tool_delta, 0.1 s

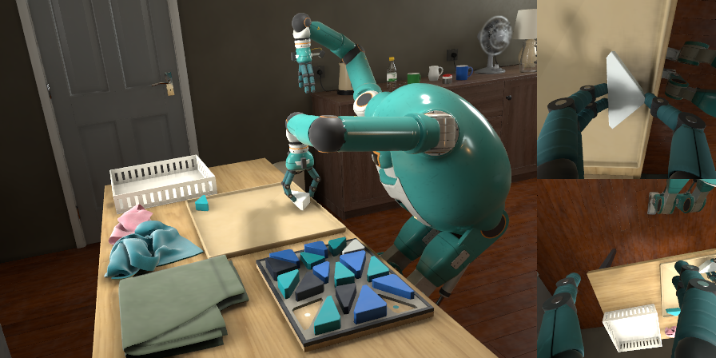R 120 267 1831, 0 100 0, 16 0 -99, 126, tips 0 -75 146, 12 74 147, -12 74 147. L 60 552 1415, 0 100 1, 96 0 29, 46, tips 0 32 145, 12 -31 147, -12 -31 146. Base. Camera 1361, -3 33 94, 100 9 0

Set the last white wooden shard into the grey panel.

R500500500i500500500m500500500 L500500483500500500485t500492498i500506498m500508499
